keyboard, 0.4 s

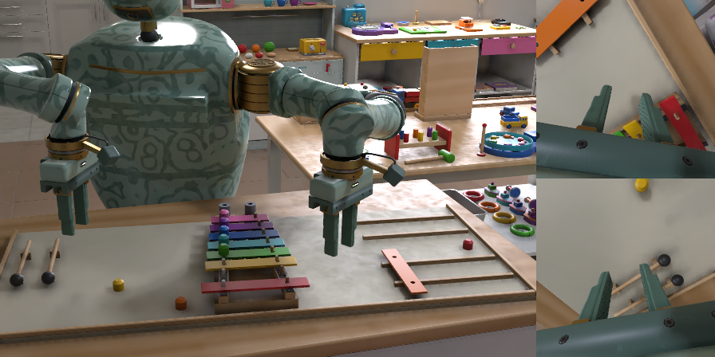R -323 498 1125, 0 100 0, -25 0 -97, 36. L 117 504 1064, 0 100 0, -65 0 -76, 36. Base. Camera 1456, 0 35 94, 100 0 0

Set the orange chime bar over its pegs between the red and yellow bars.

L> d74 f21 w30 e26
